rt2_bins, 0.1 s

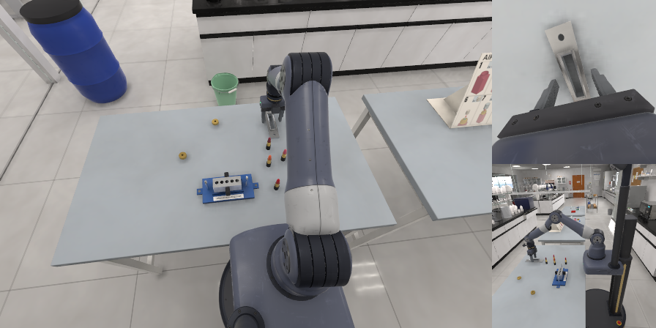R 661 -51 29, 0 0 -100, 0 -100 0, 66. Base. Head -7 58. Camera 10 145 735, 52 -6 -85, -12 -99 0

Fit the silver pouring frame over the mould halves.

0 128 128 125 128 128 128 103 128 128 128 128 128
